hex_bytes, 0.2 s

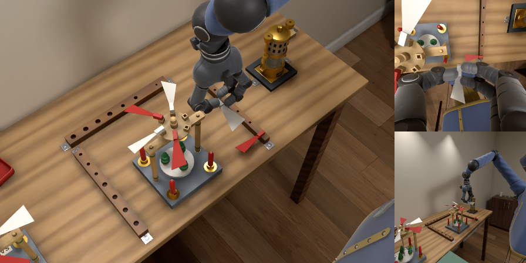R 55 884 659, 10 99 4, 84 -11 53, 3, tips 0 -15 159, 15 10 160, -15 11 161. Base. Camera 1972, 0 84 55, 100 0 0

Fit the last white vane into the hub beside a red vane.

7D96006C07E98404A2FF1800800800800800800800800800800800800
